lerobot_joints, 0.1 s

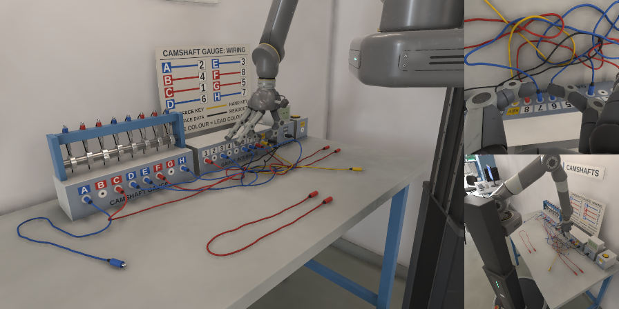R joints 59 51 15 114 -36 19 -71, 402 -339 950, 6 1 -100, 69 72 5, 17, tips 0 -21 158, 30 125 157, 0 19 160, -30 125 157. Torso joints 986. Base. Camera 230 698 1255, 25 -91 -33, -97 -25 -4
{"j1.pos": 59.2, "j2.pos": 51.0, "j3.pos": 14.7, "j4.pos": 113.8, "j5.pos": -36.3, "j6.pos": 18.9, "j7.pos": -70.9, "grip.pos": 11, "thumb_x.pos": 0.0, "thumb_y.pos": -21.3, "thumb_z.pos": 157.8, "index_x.pos": 30.3, "index_y.pos": 124.6, "index_z.pos": 156.9, "middle_x.pos": 0.0, "middle_y.pos": 19.1, "middle_z.pos": 160.0, "ring_x.pos": -30.3, "ring_y.pos": 124.9, "ring_z.pos": 156.9, "t1.pos": 986.0, "forward.pos": 0.0, "left.pos": 0.0, "turn_left.pos": 0.0}

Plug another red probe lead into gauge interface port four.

{"j1.pos": 52.0, "j2.pos": 45.4, "j3.pos": 9.0, "j4.pos": 121.3, "j5.pos": -27.4, "j6.pos": 14.4, "j7.pos": -53.1, "grip.pos": 11, "thumb_x.pos": 0.0, "thumb_y.pos": -21.2, "thumb_z.pos": 157.9, "index_x.pos": 30.3, "index_y.pos": 124.8, "index_z.pos": 156.8, "middle_x.pos": 0.0, "middle_y.pos": 19.8, "middle_z.pos": 160.1, "ring_x.pos": -30.3, "ring_y.pos": 124.5, "ring_z.pos": 157.9, "t1.pos": 986.0, "forward.pos": 0.0, "left.pos": 0.0, "turn_left.pos": 0.0}
